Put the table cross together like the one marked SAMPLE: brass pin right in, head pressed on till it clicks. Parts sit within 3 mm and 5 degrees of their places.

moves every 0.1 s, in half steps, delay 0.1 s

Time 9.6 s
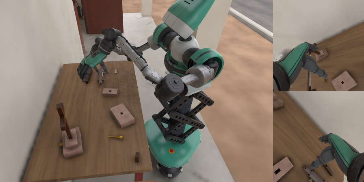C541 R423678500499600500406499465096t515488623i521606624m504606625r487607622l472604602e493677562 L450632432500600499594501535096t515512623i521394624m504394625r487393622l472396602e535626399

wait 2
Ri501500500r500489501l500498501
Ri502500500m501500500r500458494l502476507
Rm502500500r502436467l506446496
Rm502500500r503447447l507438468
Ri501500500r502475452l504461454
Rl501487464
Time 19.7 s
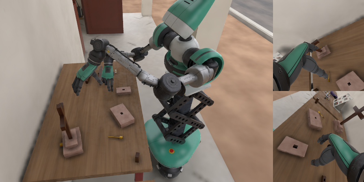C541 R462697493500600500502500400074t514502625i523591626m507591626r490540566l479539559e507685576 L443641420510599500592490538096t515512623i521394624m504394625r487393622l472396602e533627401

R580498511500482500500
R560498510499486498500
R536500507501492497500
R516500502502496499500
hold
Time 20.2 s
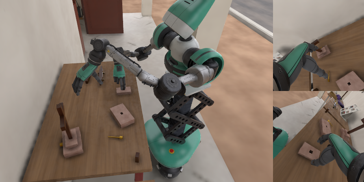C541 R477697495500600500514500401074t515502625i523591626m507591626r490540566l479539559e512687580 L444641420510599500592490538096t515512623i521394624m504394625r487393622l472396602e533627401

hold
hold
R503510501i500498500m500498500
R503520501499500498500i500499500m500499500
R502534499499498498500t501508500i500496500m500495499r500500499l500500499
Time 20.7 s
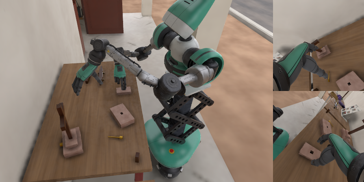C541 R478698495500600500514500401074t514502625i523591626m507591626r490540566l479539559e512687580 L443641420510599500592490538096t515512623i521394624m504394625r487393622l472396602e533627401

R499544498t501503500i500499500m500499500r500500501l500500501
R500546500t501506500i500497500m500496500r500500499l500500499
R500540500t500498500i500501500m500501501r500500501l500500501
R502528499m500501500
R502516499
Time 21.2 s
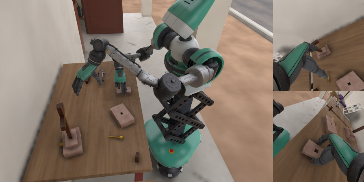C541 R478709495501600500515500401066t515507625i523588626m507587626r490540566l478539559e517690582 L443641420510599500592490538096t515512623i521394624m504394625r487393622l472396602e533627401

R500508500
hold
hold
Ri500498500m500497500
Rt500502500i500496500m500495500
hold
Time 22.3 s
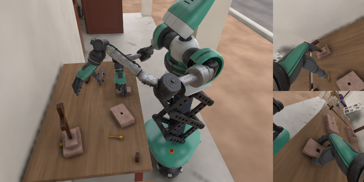C541 R478711495500600500515500401057t515508625i523582626m506580625r490540566l478539560e517690582 L443641420510599500592490538096t515512623i521394624m504394625r487393622l472396602e533627401

Ri500495500m500495500
Rt500503500i500495500m500500499
Ri500498500m500497499
Rt500513499i500495499m500494498r500500497l501500498
Rt501521497i499491498m499489497
Rt501523496i499489498m499488497r500500497l501500497
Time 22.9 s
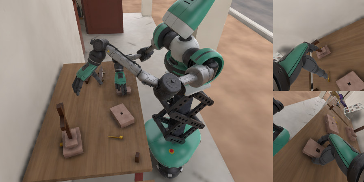C541 R478711495500600500515500401051t515511625i524577625m507577625r490540564l479539558e517690582 L443641420510599500592490538096t515512623i521394624m504394625r487393622l472396602e533627401

Rt501524496i499487498m499486497r500500497l501500497
Rm500486497r500500497
Rr500500497l501500498
Rr500500497l500500498
R501498502
Rr500501497l500500498
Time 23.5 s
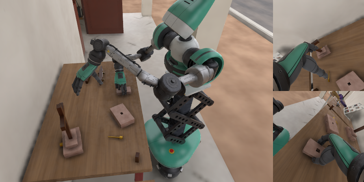C541 R478711495500600500515500401050t515511624i524577625m507577625r490540560l479539554e517690582 L443641420510599500592490538096t515512623i521394624m504394625r487393622l472396602e533627401

R500494500
R500486500
R501470497500502500500r499501498l500501499
R502454492500506500500
R500442476500514500500
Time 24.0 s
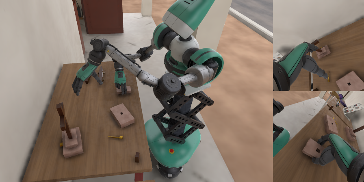C541 R478707494500600500514500401050t515511624i524577625m507576625r490541557l479540552e515689581 L443641420510599500592490538096t515512623i521394624m504394625r487393622l472396602e533627401

R500442457502524499500r500502499l500501499
R501450437502536499500
R503460421502546499500e475512430
R501468412500552500500e479514418
R501476408501554502500
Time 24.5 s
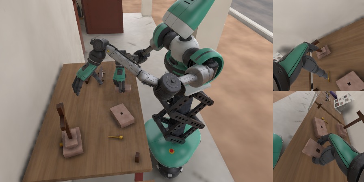C541 R478695482502600501488501401050t515511624i524576625m507576625r490543556l478541551e509690570 L443641420510599500592490538096t515512623i521394624m504394625r487393622l472396602e533627401

R501482405501554502500
R502488402501554502500
R503496400501552502500
R503502400498552501500e483478413
R502510402498550501500e470460426
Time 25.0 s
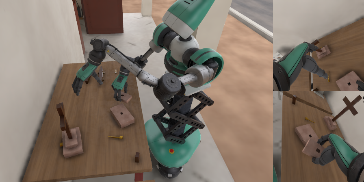C541 R478692453502600501438502421050t515511624i524576625m507576625r490543556l478541551e503689540 L443641420510599500592490538096t515512623i521394624m504394625r487393622l472396602e533627401

R500518411499548503500e470452434
R501524430499538503500e488468443
R500526450498526501500e504488456
R499522474498514501500
R499514491
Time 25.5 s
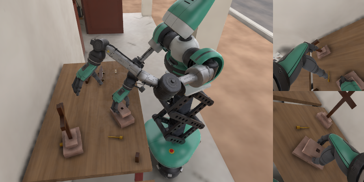C541 R478697435501600500416501446050t515511624i524576625m507576625r490543556l478541551e500682527 L443641420510599500592490538096t515512623i521394624m504394625r487393622l472396602e533627401

R500508500
hold
hold
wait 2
R499498503
R499500506
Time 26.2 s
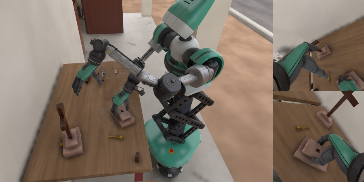C541 R478699433501600499415500448050t515511624i524576625m507576625r490543556l478541551e501683527 L443641420510599500592490538096t515512623i521394624m504394625r487393622l472396602e533627401

R497502509500502500500
R498502511
R497502509
R497504507502500499500t502524496l500501500
R499504503
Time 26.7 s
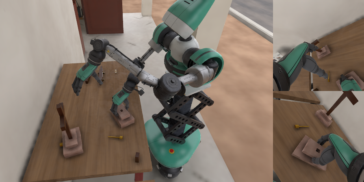C541 R477701436501600499414500448050t515511624i524576625m507576625r490543556l478541551e501684529 L443641420510599500592490538096t515512623i521394624m504394625r487393622l472396602e533627401

R501506502
R501506502
R500498500
R500496500
hold
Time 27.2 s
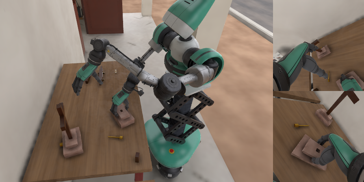C541 R477701436501600500414501448050t516511624i524576625m507576625r490543556l478542551e501684529 L443641420510599500592490538096t515512623i521394624m504394625r487393622l472396602e533627401

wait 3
Ri499489498m499489497
R503500501t501511499i499495499m500494499
Rt500499500i500501500m501500500
Rm500501500
Rt500498500i500501500m500502500
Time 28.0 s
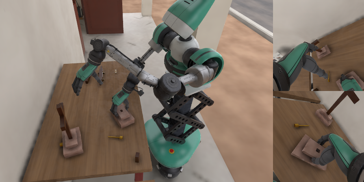C541 R477701436501600500414501448052t516510624i523577625m507577625r490543556l478542551e501684529 L443641420510599500592490538096t515512623i521394624m504394625r487393622l472396602e533627401

Rt500498500i500502500m500502500
Rt500497500i500503500m500503500
Rt500496500i500508500m500508500r500499502l500500502
Rt500499500i500507500m500507500r500498506l501498505
Rt499501500i500504500r500498504l501497505
Ri500502500r500497504l501498505
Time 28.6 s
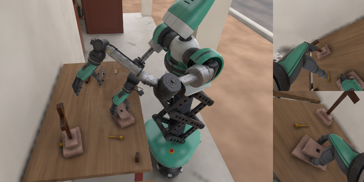C541 R477701436501600500414501448065t516505624i523586625m507585625r490541559l478541554e501684529 L443641420510599500592490538096t515512623i521394624m504394625r487393622l472396602e533627401

R500494500t500496500i500505500m500506500r500498503l500500503
R500488500t500496500r500499503l500500502
R499476506i500504500r500500502l500500502
R494466513497502499500t500501500i500499500m499499500r500501503e486488507
R486464529496504498500t500506500i500493500m499493500e471478529
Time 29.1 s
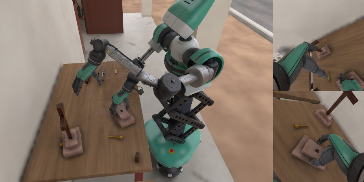C541 R477698437501600500414501448073t515503624i524591625m507591625r490539564l478539559e500682529 L443641420510599500592490538096t515512623i521394624m504394625r487393622l472396602e533627401

R477470552496504498500t500512500i500488500m500488500e465476552
R466480576495506496500t500511500i500489500m500488500e475492574
R459492593492508496500t500503500i500499500m500499500e491508590
R455500602491508494500t500510499i500495500m500495499r500500498l501500498
R454500603491508494500t500502500i500498500m500498500r500500501l501500500
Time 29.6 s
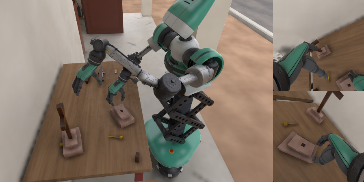C541 R469693455504600493411500453052t515513625i524580625m506581626r490540566l478539559e495681550 L443641420510599500592490538096t515512623i521394624m504394625r487393622l472396602e533627401

R454500603491510494500t500504499i500496499m500495499r499500500
R455500602492510496500t501512498i500492499m500492499r500501498l500500499
R455500602492510496500t500499500i500501500m500500501r500500501l500500501
R455500605491510494500i500502501m500502501r500500501e535494588
R455500605489510495500
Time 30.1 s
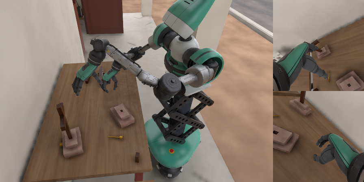C541 R457693482507598484408501461037t516522624i524574625m506574625r490540565l479539559e502681575 L443641420510599500592490538096t515512623i521394624m504394625r487393622l472396602e533627401

R455500605491512497500
R456500604491512497500
R455500602489512495500
R454500603489514495500
R455500605488516496500
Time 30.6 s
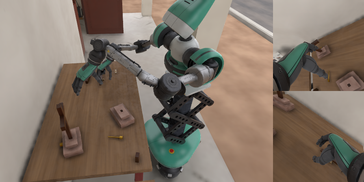C541 R445693510509596473404501471045t515517624i524577626m506577626r490540566l479539560e513675596 L443641420510599500592490538096t515512623i521394624m504394625r487393622l472396602e533627401

R456502604486516497500
R460504602486516497500
R465508588487516499500
R472514569488514501500
R482516546493510500500
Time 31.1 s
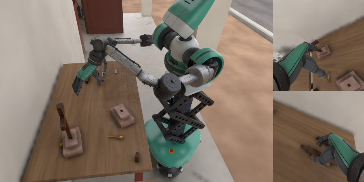C541 R434694535506592460401500485045t515517624i524577626m506577626r490540566l479539560e524671606 L443641420510599500592490538096t515512623i521394624m504394625r487393622l472396602e533627401

R493516522497506499500
R497510507
R498504501500502500500
R500500500
hold
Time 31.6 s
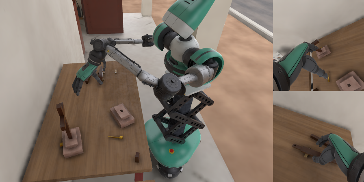C541 R432697539505590457401500489045t515517624i524577626m506577626r490540566l479539560e525672606 L443641420510599500592490538096t515512623i521394624m504394625r487393622l472396602e533627401

hold
R502508496t500503500i500496499m500497499
R503516491t500505499i500497499r500500499l500500499
R504528485501502502500t500502500i500498500r500500499
R503536483t500504500i500499500m500498500
R503536486t501509499i500495500m500496499r500500498l500500498
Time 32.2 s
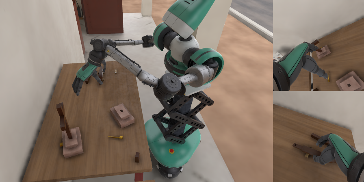C541 R432701537504591458401500490039t515520624i524575625m506575625r490540566l478539559e526674605 L443641420510599500592490538096t515512623i521394624m504394625r487393622l472396602e533627401

R502532489t500501500i500499500m500499500r500500501l501500500
R503524493t500497500r500500501
R501516497m500502501l500500501
Rl500500501
hold
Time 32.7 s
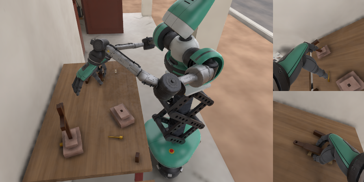C541 R433708535504591458401500490038t515520624i524573625m506573625r490540566l479539559e527676603 L443641420510599500592490538096t515512623i521394624m504394625r487393622l472396602e533627401

R502500499t500502500i500498500m500498500
Rt500505500i500495500m500495500
hold
R500498500i500495500m500495500
Rt500503500i500495500m500495500
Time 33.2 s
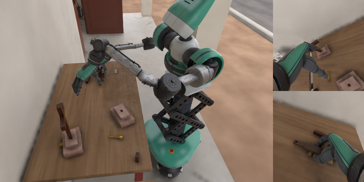C541 R433708535504591458401500490029t515524624i524568625m506569625r490540566l479539560e527677603 L443641420510599500592490538096t515512623i521394624m504394625r487393622l472396602e533627401

Ri500495500m500495500
Rt500503500i500495500m500495500
Rt500503500i500495500m500495500
Rt500502500i500499500m500499500
Rt500509498i499497499m500497498r500500498l500500498
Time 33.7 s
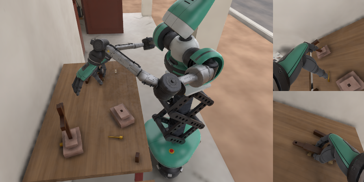C541 R433708535504591458401500490023t515525624i524564626m506564626r490540566l479539560e527677603 L443641420510599500592490538096t515512623i521394624m504394625r487393622l472396602e533627401

Rt501516496i499494498m500494497r500500497
Rt501517495i499493497l501500497
Rt502517495i499491497m499491497r500500497l501501497
Rr500500497
Rl501500498
Rr500500497l500500498
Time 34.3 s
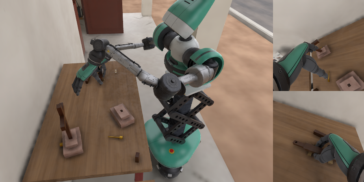C541 R433708535504591458401500490021t515527624i524563625m506563625r490540561l479540555e527677603 L443641420510599500592490538096t515512623i521394624m504394625r487393622l472396602e533627401

hold
Rt501516496r500501497l500500498
R500494500
R500486500r500501498l500501498
R502470499
R503456493502498503500
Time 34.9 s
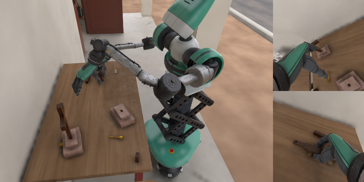C541 R433705535504591458401500490021t515527624i524563625m506563625r490541557l478541552e526676604 L443641420510599500592490538096t515512623i521394624m504394625r487393622l472396602e533627401

R507440478507490510500m500492497r500501499l500501499
R513432462510484515500
R518432444513476523500
R522438432516468530500r499501499
R528442426518466534500
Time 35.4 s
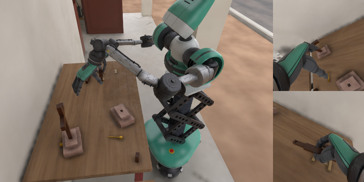C541 R436689524494594467405484472021t515527624i524563625m506563625r490542556l478542551e521671604 L443641420510599500592490538096t515512623i521394624m504394625r487393622l472396602e533627401

R530446422518466534500
R531450421518464534500
R533452423516464535500
R534456424516464535500
R534460424516464535500
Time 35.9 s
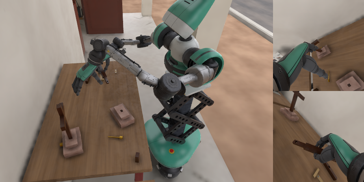C541 R443677506474594478425466443021t515527624i524563625m506563625r490542556l478542551e514670600 L443641420510599500592490538096t515512623i521394624m504394625r487393622l472396602e533627401

R535464423516464535500
R538468424515464536500
R538472424515464536500
R540476423515466536500
R541478424515466536500
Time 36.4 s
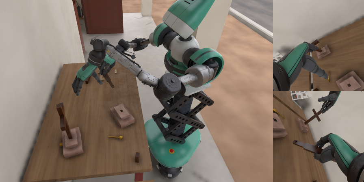C541 R453667483449583480466458416021t515527624i524563625m506563625r490542556l478542551e503673588 L443641420510599500592490538096t515512623i521394624m504394625r487393622l472396602e533627401

R544482425515464536500
R544486425515464536500
R544492425516466538500
R545496424516466538500
R548498424515466536500
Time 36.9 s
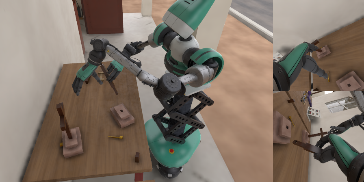C541 R462664464432568473504466406021t515527624i524563625m506563625r490542556l478542551e497674578 L443641420510599500592490538096t515512623i521394624m504394625r487393622l472396602e533627401

R548504424516466535500
R549508426515466536500
R549512429515468536500
R545518434514470532500
R535524448509476525500
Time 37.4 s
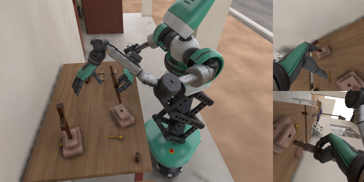C541 R476666442422546458543490410021t515527624i524563625m506563625r490542556l478542551e491674561 L443641420510599500592490538096t515512623i521394624m504394625r487393622l472396602e533627401

R525526466507484517500
R515522483504490509500
R506514494
R500508500
hold
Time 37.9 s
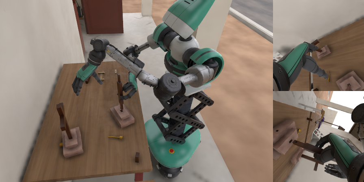C541 R479671437422541453551498414021t515527624i524563625m506563625r490542556l478542551e491675558 L443641420510599500592490538096t515512623i521394624m504394625r487393622l472396602e533627401

hold
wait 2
R500502500
R501506497501502502500
R501508497
R501508497502502503500
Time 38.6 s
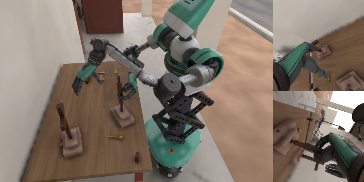C541 R479671437421541454550498413021t515527624i524563625m506563625r490542556l478542551e491675558 L443641420510599500592490538096t515512623i521394624m504394625r487393622l472396602e533627401

R502510499
R502510499
R500510500
R500510500
R501510502
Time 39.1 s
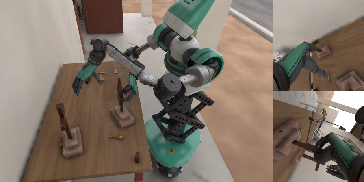C541 R479674436420540455549499413021t515527624i524563625m506563625r490542556l478542551e492677558 L443641420510599500592490538096t515512623i521394624m504394625r487393622l472396602e533627401

R501510502
R500510500
R500512500
R500510500
R500510500
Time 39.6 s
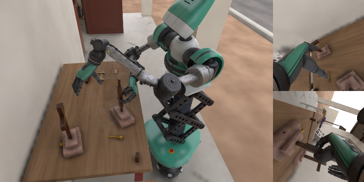C541 R479678436420540455549499413021t515527624i524563625m506563625r490542556l478542551e494678559 L443641420510599500592490538096t515512623i521394624m504394625r487393622l472396602e533627401

R500510500
R501512502
R501512502
R500512500
R502510499
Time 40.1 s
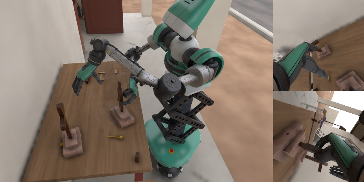C541 R479681436420540455549499413021t515527624i524563625m506563625r490542556l478542551e495679559 L443641420510599500592490538096t515512623i521394624m504394625r487393622l472396602e533627401

R502510499
R500510500
R501510502
R501510502t502517495i499492498r500501500
R500510500
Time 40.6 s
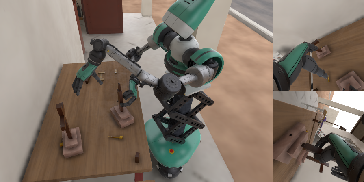C541 R479684436420540455549499413021t515527624i524563625m506563625r490542556l478542551e496680560 L443641420510599500592490538096t515512623i521394624m504394625r487393622l472396602e533627401

R500512500
R500510500
R500510500
R500510500
hold
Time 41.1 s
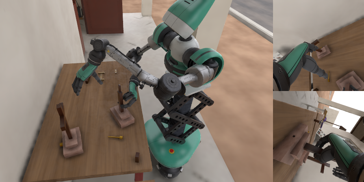C541 R479686436420540454549499413021t515527624i524563625m506563625r490543556l478542551e497681560 L444641420510599500592490538096t515512623i521394624m504394625r487393622l472396602e533627401

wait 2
R500506500
Li498500500m500512501r500507501l500501501
Li496500500m500543488r500533498l502518507
Li495500500m501559464r502562474l505549500
Lm502546454r502556453l507563474
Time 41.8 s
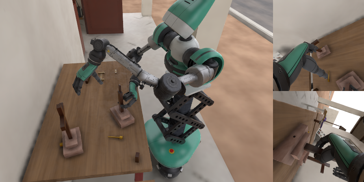C541 R479686436420540454549499413021t514527624i524563625m506563625r490543556l478542551e497682560 L444641420510599500592490538088t515512623i518395624m504422621r487414622l473405607e533627401

Li498500500m502521464r503533451l505546452
Lm501505484r502508471l503518460
Lm501502493l500501479
Lm500501495l501500497
R500500500500500500500 Lr500499496l501499497
